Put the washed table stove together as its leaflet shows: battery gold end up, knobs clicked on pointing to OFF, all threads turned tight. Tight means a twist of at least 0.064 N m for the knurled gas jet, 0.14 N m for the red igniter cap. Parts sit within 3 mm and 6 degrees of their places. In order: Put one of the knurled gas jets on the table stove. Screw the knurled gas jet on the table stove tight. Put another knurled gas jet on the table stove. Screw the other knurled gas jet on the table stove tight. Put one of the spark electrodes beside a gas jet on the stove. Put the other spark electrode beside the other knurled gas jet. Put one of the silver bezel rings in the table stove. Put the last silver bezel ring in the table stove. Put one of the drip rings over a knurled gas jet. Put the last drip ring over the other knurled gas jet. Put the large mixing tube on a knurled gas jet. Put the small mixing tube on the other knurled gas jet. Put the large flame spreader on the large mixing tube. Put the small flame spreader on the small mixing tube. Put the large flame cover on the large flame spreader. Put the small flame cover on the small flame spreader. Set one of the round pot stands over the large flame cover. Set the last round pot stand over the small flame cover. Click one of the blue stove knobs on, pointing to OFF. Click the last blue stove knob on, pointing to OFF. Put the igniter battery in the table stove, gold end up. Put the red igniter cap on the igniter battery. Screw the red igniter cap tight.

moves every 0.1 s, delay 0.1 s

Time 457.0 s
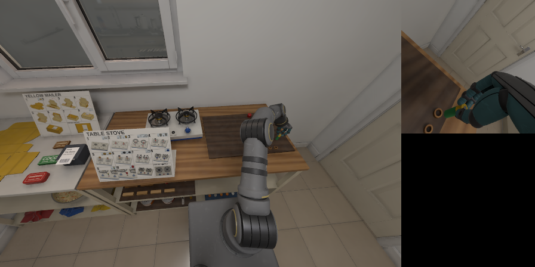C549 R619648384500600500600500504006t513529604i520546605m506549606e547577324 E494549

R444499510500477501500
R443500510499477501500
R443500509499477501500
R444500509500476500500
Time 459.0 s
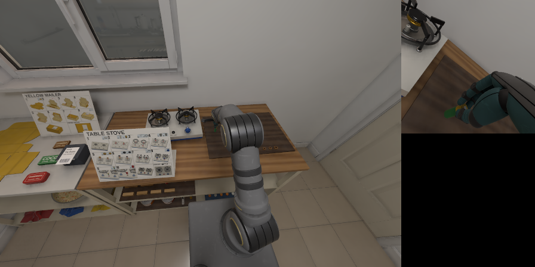C549 R524647400500600500515500599006t513529604i520545605m505549606e527558307 E494549

R444500510500476501500
R445499510500476501500
R445499510500476501500
R444499509500477501500i499496499m500493496
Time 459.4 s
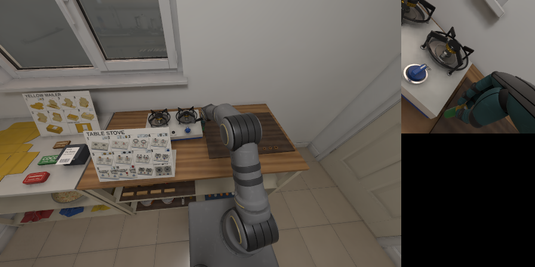C549 R507647403500600500490500600006t513529604i520545605m505549606e528562311 E494549

R444500509500477501500
R444500509500477501500
R445500509500476500500
R445499509500476500500
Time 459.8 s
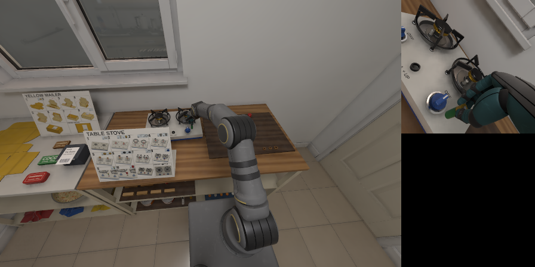C549 R487647406500600500464500593006t513529604i520546606m505549605e528568317 E494549

R445499510500476501500
R447500509500477501500
R453503508501479501500
R467508505501486501500
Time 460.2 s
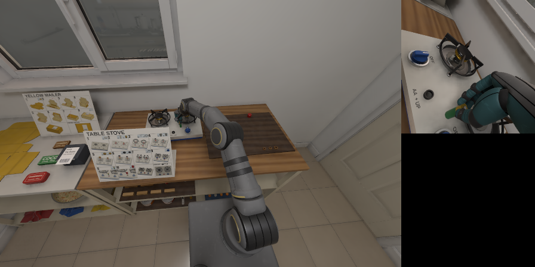C549 R466647410501600499436501577006t513529604i520546606m505549605e524581324 E494549

R481512503501492501500
R493510502
hold
hold
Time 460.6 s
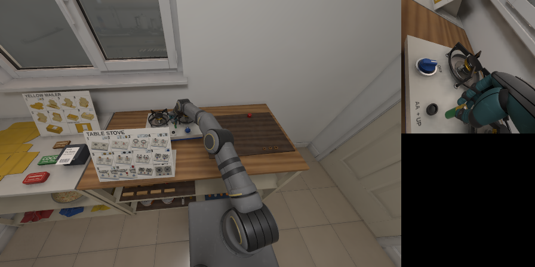C549 R459650411500600500429500571006t513529604i520546606m505549605e519592327 E494549

hold
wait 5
R496500495499500500500t499510497m500494497
R491502490498500500500
R488507488
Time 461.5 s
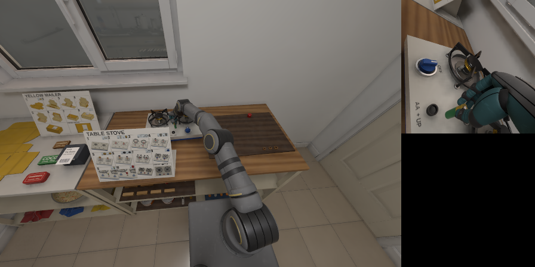C549 R459651410500600500429500571006t513529604i520546606m505549605e519593327 E494549

R490512489
R494513493499500500500
R498510496
R500506499
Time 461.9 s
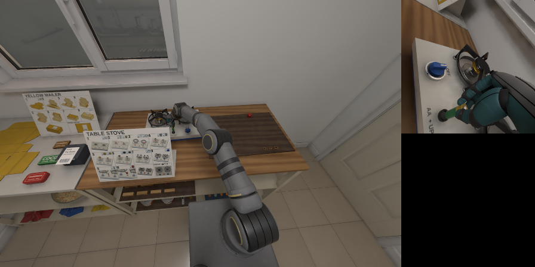C549 R456654407500600498429501570006t512529604i520546606m505549605e518592326 E494549

R501504500
hold
hold
R501498500
R500496500
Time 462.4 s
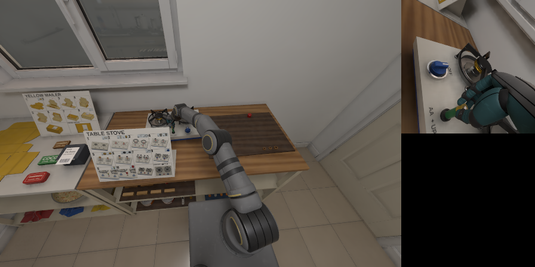C549 R455656407500600498429501571006t512529604i520545606m505549605e517593327 E494549

R500495499
hold
R501498498
hold
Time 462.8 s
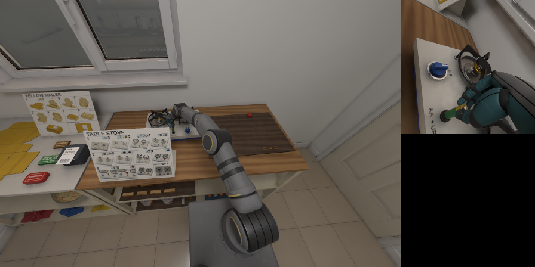C549 R455655406500600498429502571006t512529604i520545606m505549605e517592326 E494549

R501501499
R501502499
R501503499
R501503500
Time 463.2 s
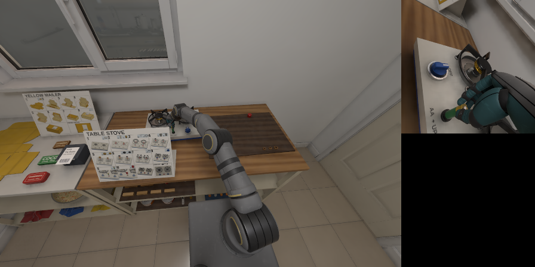C549 R455656406500600498429502571006t512529604i520545606m505549605e517592326 E494549

hold
hold
hold
R500504499
R500508499
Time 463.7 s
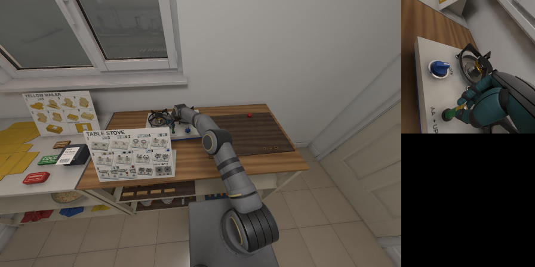C549 R455656406500600498429502571006t512529604i520545606m505549605e517592327 E494549

R500513499
R501514500
R501515500
R501515500
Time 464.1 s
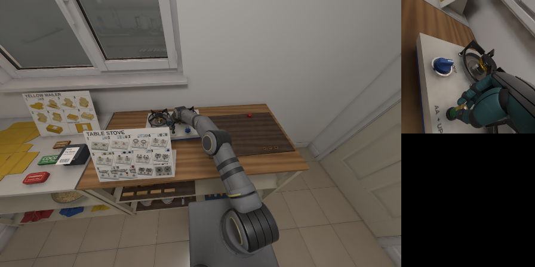C549 R455660406500600498429502571006t512529604i520545606m505549605e517594327 E494549

R501512500
R501509500
hold
hold
